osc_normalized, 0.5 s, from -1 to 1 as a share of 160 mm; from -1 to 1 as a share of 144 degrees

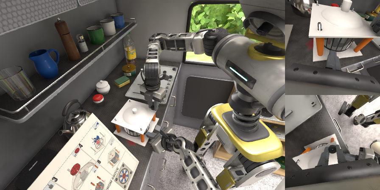R 330 -181 970, 0 0 -100, -67 74 0, 23. L 379 -91 880, 48 -72 -50, -83 -55 -1, 0. Base. Camera 441 306 1491, -10 -74 -66, -98 20 -8

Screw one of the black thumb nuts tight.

[0.000, -0.001, -0.005, -0.001, -0.001, -0.164, 1.00, 0.000, 0.000, 0.000, 0.000, 0.000, 0.000, 1.00, 0.000, 0.000, 0.000]
